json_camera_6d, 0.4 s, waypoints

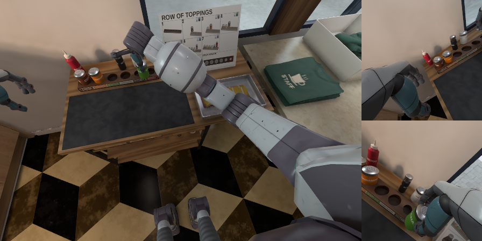R -201 -286 736, -2 37 93, -32 -88 35, 46, tips 22 22 153, 34 88 154, 9 89 155. L -604 -85 561, 0 44 90, 22 88 -42, 63, tips 21 -17 154, 34 -99 155, 9 -100 154. Base. Camera 1421, 0 -44 -90
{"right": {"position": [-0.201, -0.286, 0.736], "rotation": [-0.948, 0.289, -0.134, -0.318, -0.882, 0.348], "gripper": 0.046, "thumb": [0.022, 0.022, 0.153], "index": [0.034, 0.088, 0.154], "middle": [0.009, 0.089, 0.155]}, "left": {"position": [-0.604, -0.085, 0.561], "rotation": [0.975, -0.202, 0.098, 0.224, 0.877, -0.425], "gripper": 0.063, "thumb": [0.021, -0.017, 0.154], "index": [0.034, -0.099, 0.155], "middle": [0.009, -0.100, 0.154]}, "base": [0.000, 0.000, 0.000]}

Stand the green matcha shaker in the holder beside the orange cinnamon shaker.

{"right": {"position": [-0.306, -0.286, 0.736], "rotation": [-0.933, 0.328, -0.148, -0.360, -0.870, 0.339], "gripper": 0.031, "thumb": [0.023, 0.041, 0.150], "index": [0.033, 0.079, 0.153], "middle": [0.009, 0.079, 0.152]}, "left": {"position": [-0.605, -0.084, 0.562], "rotation": [0.975, -0.202, 0.097, 0.224, 0.877, -0.424], "gripper": 0.063, "thumb": [0.021, -0.016, 0.154], "index": [0.034, -0.100, 0.155], "middle": [0.009, -0.100, 0.155]}, "base": [0.000, 0.000, 0.000]}
